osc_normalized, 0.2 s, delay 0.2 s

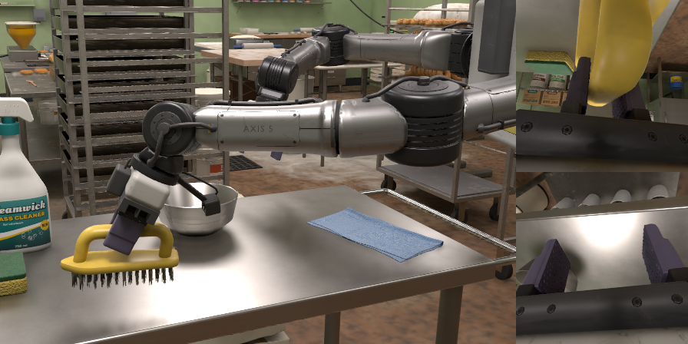R 533 -213 102, 25 6 -97, -93 -25 -26, 80. L 786 314 104, 47 3 -88, -7 100 0, 26. Base. Camera 684 1143 423, -11 -96 -26, -99 11 1

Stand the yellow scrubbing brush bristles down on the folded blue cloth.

[0.000, 0.000, 0.000, 0.000, 0.000, 0.000, -0.70, -0.282, -0.158, -0.002, -0.009, -0.004, -0.181, 0.99, 0.000, 0.000, 0.000]
